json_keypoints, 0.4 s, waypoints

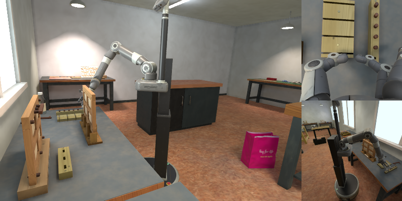R 702 3 90, 42 20 -89, 51 -86 5, 17, tips 0 -21 157, 30 124 157, 0 19 160, -30 124 157. Base. Camera -64 1630 567, 6 -97 -22, -100 -7 5
{"arm": {"points": [651.3, -21.2, 196.1, 692.1, 19.1, 89.0, 711.1, -13.1, 90.7], "thumb": [0.0, -21.5, 157.5], "index": [30.3, 124.4, 157.0], "middle": [0.0, 19.2, 160.2], "ring": [-30.3, 124.3, 157.1]}, "base": [0.0, 0.0, 0.000]}

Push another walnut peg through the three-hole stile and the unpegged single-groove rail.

{"arm": {"points": [777.0, -57.5, 192.6, 771.4, -46.0, 71.8, 791.2, -78.0, 73.7], "thumb": [0.0, -21.1, 157.8], "index": [30.3, 124.2, 157.3], "middle": [0.0, 18.9, 159.6], "ring": [-30.3, 124.6, 156.8]}, "base": [0.1, 0.0, 0.000]}
